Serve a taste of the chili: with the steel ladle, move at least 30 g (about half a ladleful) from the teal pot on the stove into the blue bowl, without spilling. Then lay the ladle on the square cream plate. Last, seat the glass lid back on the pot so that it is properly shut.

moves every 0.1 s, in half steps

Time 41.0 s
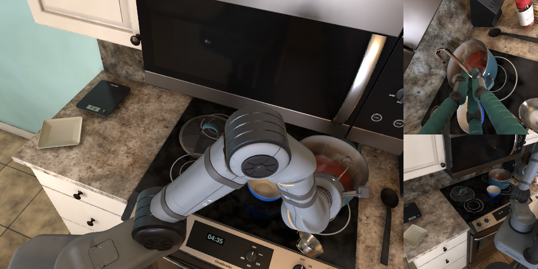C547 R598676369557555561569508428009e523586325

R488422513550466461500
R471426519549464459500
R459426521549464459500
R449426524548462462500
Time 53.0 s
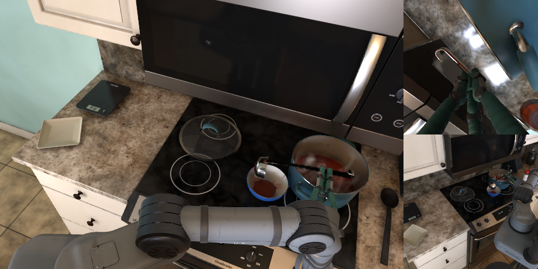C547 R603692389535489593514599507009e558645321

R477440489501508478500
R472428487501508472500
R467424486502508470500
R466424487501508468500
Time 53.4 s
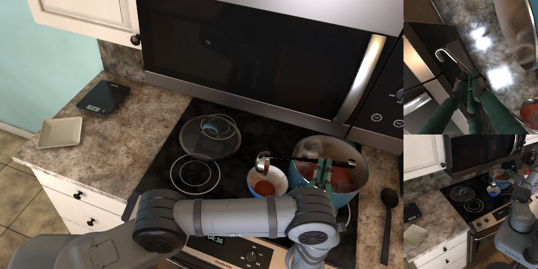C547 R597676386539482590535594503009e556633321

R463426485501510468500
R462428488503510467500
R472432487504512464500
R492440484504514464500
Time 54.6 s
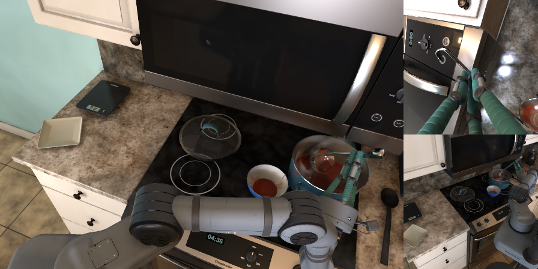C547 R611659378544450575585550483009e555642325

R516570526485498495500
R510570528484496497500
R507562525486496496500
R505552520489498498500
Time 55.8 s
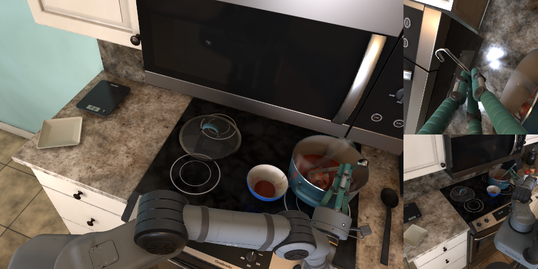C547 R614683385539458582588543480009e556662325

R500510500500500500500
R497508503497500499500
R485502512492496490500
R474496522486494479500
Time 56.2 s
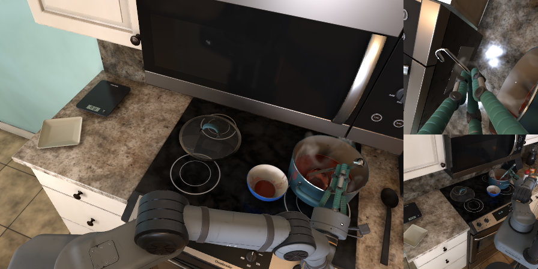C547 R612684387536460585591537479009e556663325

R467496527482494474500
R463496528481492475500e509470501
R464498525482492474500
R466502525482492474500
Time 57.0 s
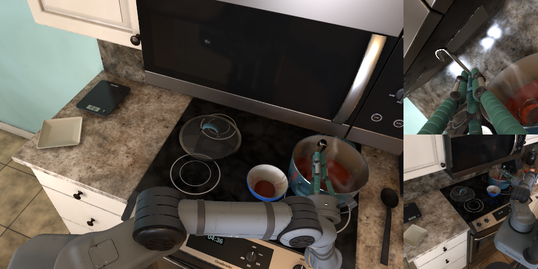C547 R597686399515479597598494484009e556652327

R465514521482492474500
R467514520483492476500
R479508512490496484500
hold
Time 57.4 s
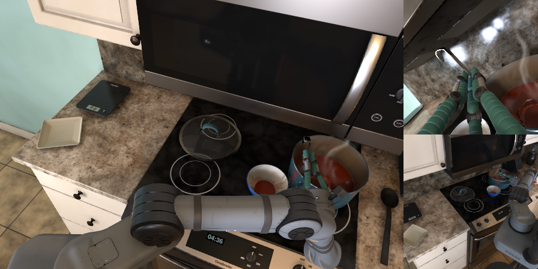C547 R591688402509487599597479489009e555647329

hold
R502500499
hold
hold
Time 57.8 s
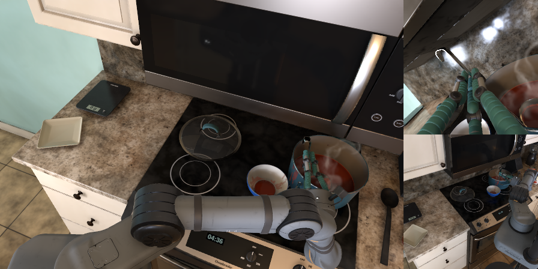C547 R592688402508487599597479489009e555647329

hold
R491484486504492494500
R483468470509484490500
R480460461512482487500
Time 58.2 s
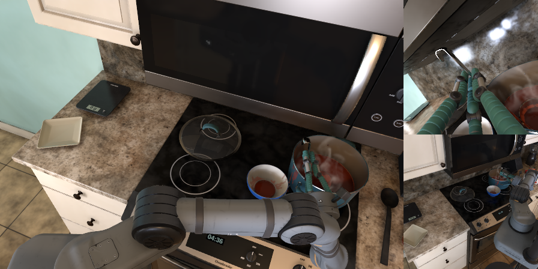C547 R589684398500482598597475496009e556648327

R478454461514482485500
R480448467511484488500
R483444476507488491500
R487440481506492494500
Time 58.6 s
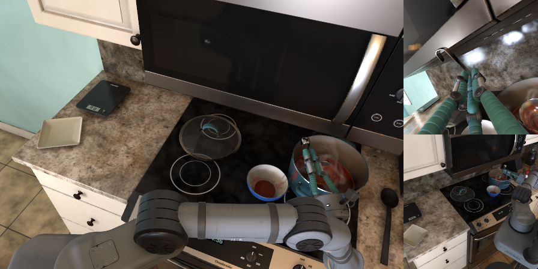C547 R585674392489477597595468503009e557645323

R486438484507494495500
R476434487506498500500
R462434494506502506500
R438450505508510516500
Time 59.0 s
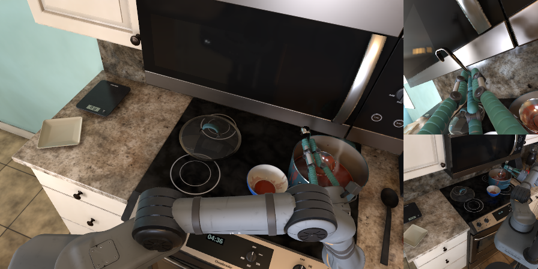C547 R579658389490473596595470501009e555631322

R416470515507518527500
R403486519509522533500e452462521
R402498518508520533500
R438506509507514538500
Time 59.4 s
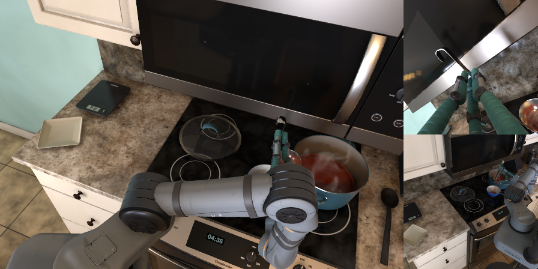C547 R559656393516468593598496482009e545621325

R487508498507504544500
R532512493507496549500
R558518490507494549500
R562524491507494549500
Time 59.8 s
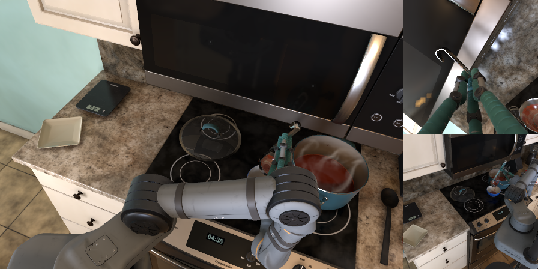C547 R565658392524470592595528485009e546622324

R561530493506496547500
R559534494506496547500
R559538494505496545500
R557540495505496545500
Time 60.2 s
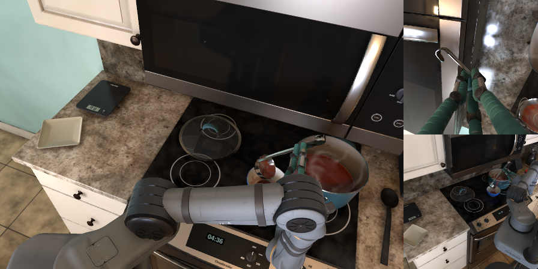C547 R578666390529474592580560492009e550627324

R558542496505496545500
R558544496503496545500
R556546497503496544500
R554548498505496543500
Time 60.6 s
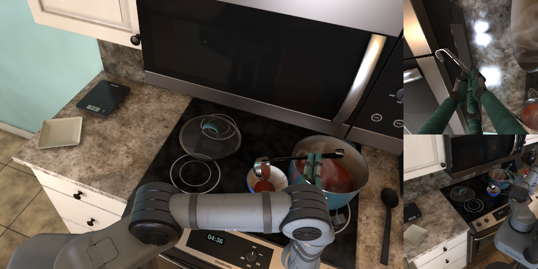C547 R592677389532481593552585500009e553633323

R551552499505496545500
R545556501503498545500
R540560501503498544500
R532554501503496539500
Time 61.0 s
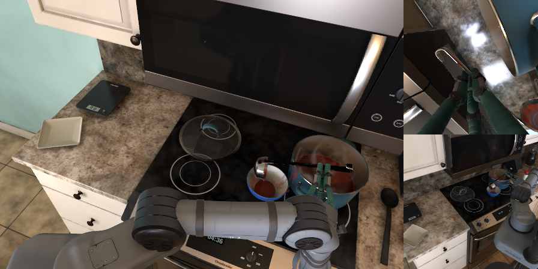C547 R601689389533487593522597506009e557642322

R526546501503498533500
R521526499504500528500
R518506496506500528500
R515498495507500527500
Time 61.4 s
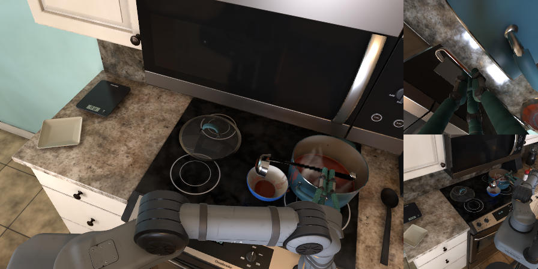C547 R606694389534490593503599510009e558647322

R513496495507500525500
R511498496505502521500
R508498497506500517500
R502498499503500509500
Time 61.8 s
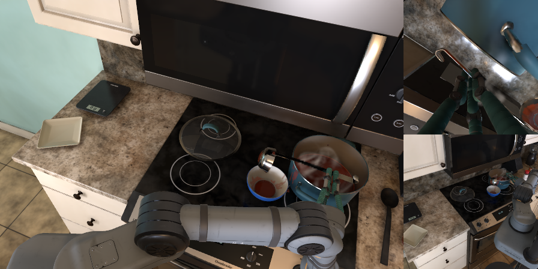C547 R608694388536491593486598515009e558646321

R500500500501500504500
hold
hold
hold
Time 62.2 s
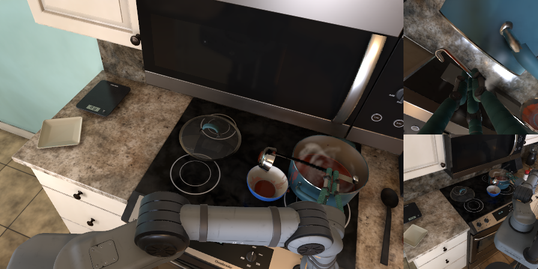C547 R608694388536491593486598515009e558646321

hold
R500498500501500502500
hold
hold
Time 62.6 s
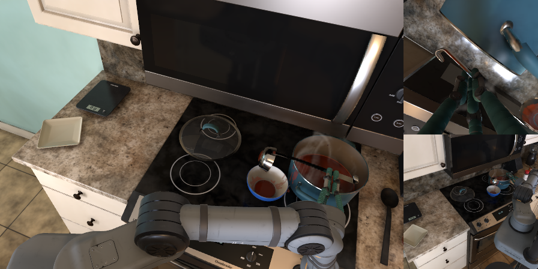C547 R608694388536491593485598515009e558646321

hold
hold
R496488495488502508500
R490478491474504516500
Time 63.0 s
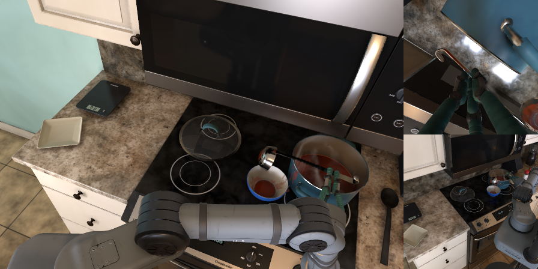C547 R608692388538498592482598509009e558642321

R471480491467504520500
R453490498465502521500
R432502507461502522500
R415512513458504525500
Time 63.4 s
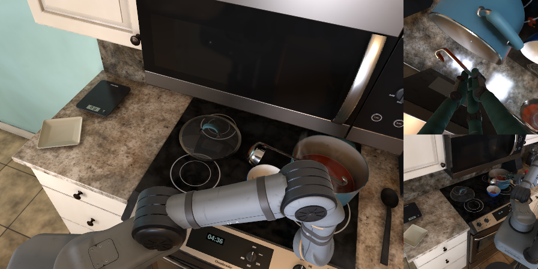C547 R596691388539530587466592483009e550616324

R404516517458504525500
R402516518458504525500
R405516514459504527500
R412516514460504525500
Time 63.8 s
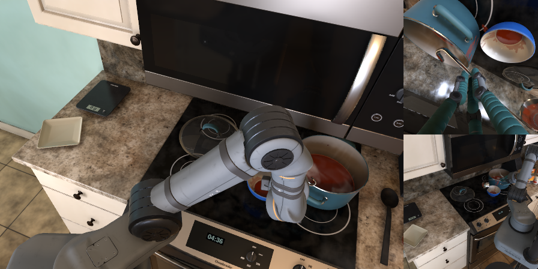C547 R575695391533562571449575458009e532595336

R429512510467504520500
R448508508476504515500
R474504505486502509500
R492500503
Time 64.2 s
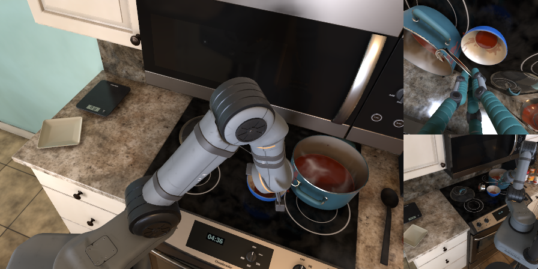C547 R565696393528575559442563448009e520587343

hold
hold
hold
hold
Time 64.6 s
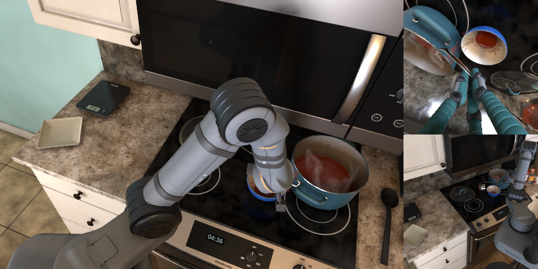C547 R565696393528575560442563448009e520587343

hold
hold
R500500500
R496502501501500502500
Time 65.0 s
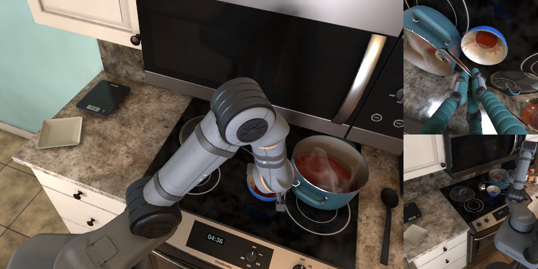C547 R565696393528575560441563448009e520587343

R480506509495502504500
R455512518487504505500
R427520528479506505500
R405526538475506509500
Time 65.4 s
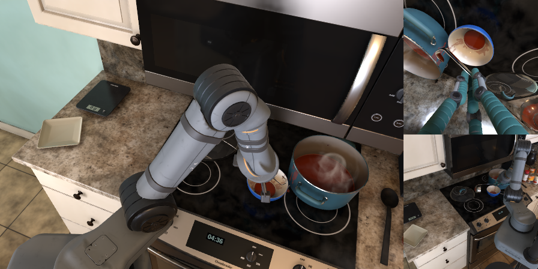C547 R556699397527581552438556444009e513585350

R394530542474506509500
R389530541474506509500
R387528540475506509500
R384526539477506508500
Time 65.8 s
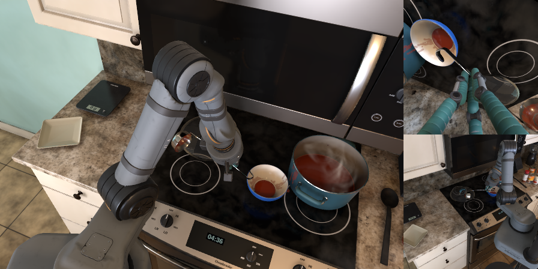C547 R530706407523592531432538438009e495584366

R382524538481506507500
R382522538484506508500
R381520536487506507500
R382518533491504505500
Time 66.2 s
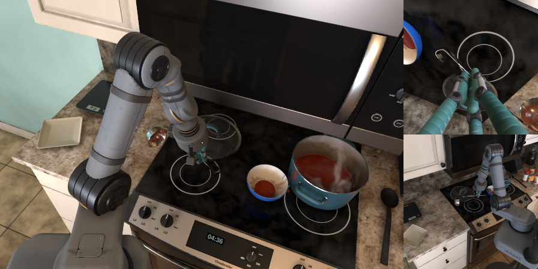C547 R504711416520596518427527437009e475587379

R380516532493502505500
R378514533495502504500
R380512532498502505500
R380512532498502507500
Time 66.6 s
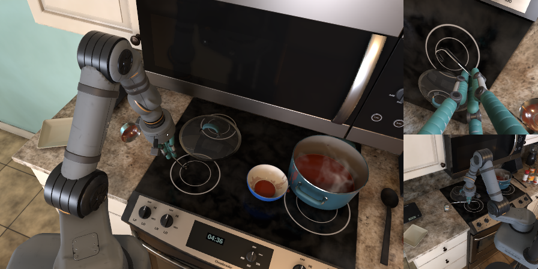C547 R478713423518597513425523438009e455590385

R380512532495502510500
R380512532494502513500
R380512534493502517500e449524524
R380514534490502519500e454528527
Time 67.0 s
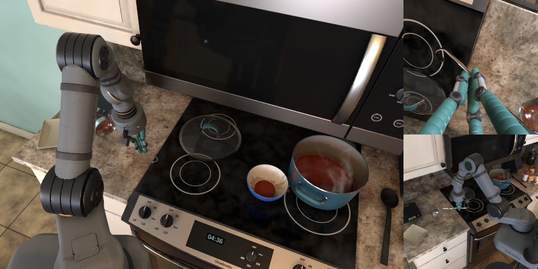C547 R451716431510599507422512439009e441594391

R379512534488500521500
R381512536486500522500
R382512538485502524500
R382512538484502527500
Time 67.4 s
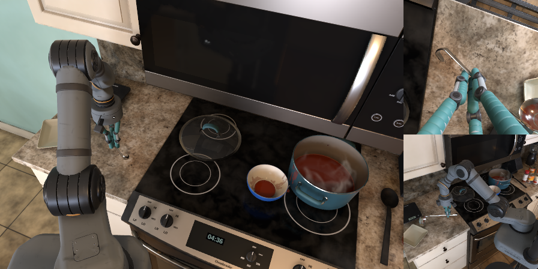C547 R428719438498600496421496439009e432603400

R382512538485500529500
R386516538485500529500
R400528535484502527500
R418540531487502524500
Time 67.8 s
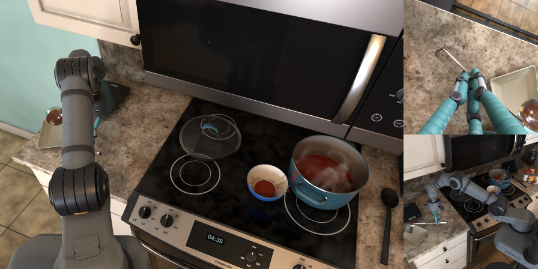C547 R401724446478596481424471442009e426621410

R449548522493502517500
R477548512500500511500
R496530506
hold
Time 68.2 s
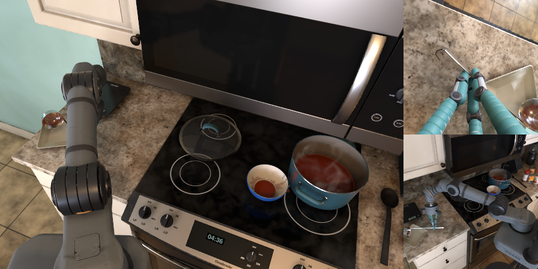C547 R396732448472594479426465443009e425635413

hold
hold
hold
hold
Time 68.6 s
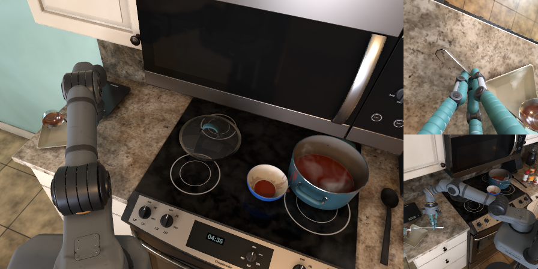C547 R396732449473594479426465443009e425634413

R503500503
hold
R501498502501502502500
hold
